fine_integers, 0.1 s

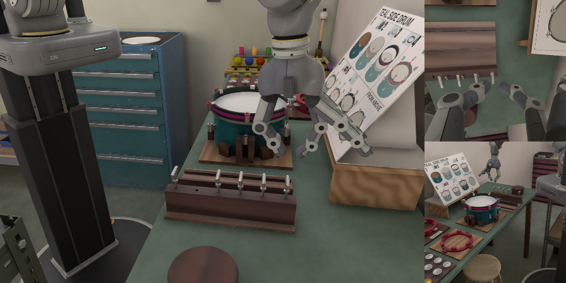R 715 147 175, 9 4 -99, 89 44 10, 16, tips 0 -21 176, 30 124 158, 0 18 178, -30 124 157. Base. Camera 954 -342 468, -59 65 -47, 75 66 -2
71523,14675,17516,16260,26175,1358,1575,0,-2091,17578,3034,12367,15799,0,1814,17791,-3035,12426,15673,0,0,0

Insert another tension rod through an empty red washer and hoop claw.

71908,13937,14893,15338,26769,1383,1590,0,-2103,17572,3034,12467,15758,0,1797,17815,-3034,12408,15687,-8,1,2
